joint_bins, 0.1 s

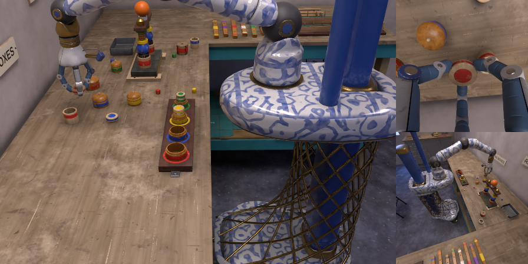R joints -8 63 -28 54 27 67 -68, 684 -36 931, 1 0 -100, 61 80 1, 36, tips 0 -25 145, 23 14 145, -23 14 145. Torso joints 591. Base. Camera 258 1110 1517, 3 -83 -55, -100 -3 -2

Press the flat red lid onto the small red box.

128 128 128 128 128 128 128 38 128 128 128 128 128 128 128 128 128 128 128 136 128
